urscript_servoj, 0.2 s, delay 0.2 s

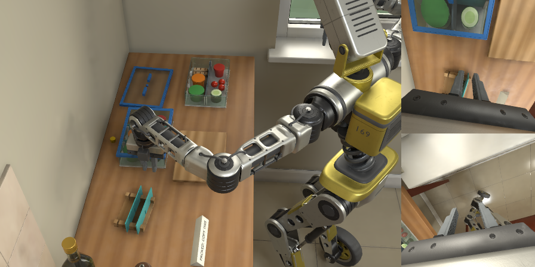R joints 88 83 -67 132 -76 105 108, 294 -312 171, 0 0 -100, -84 -55 0, 48. L joints 91 85 -88 85 90 -94 -58, 384 538 106, 0 0 -100, -84 -54 0, 20. Torso joints 401. Base. Camera -454 1140 1305, 49 -49 -72, -72 -70 -2
servoj([1.5275, 1.4461, -1.1712, 2.3099, -1.3316, 1.8380, 1.8881]) # right
rq_move(144) # right
servoj([1.5956, 1.4812, -1.5316, 1.4772, 1.5670, -1.6360, -1.0048]) # left
rq_move(208) # left
set_torso([0.401])
set_base([0.000, 0.000, 0.0000])

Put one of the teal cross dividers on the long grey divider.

servoj([1.5484, 1.5349, -1.5115, 1.2143, 1.5567, -1.6063, -1.3390]) # left
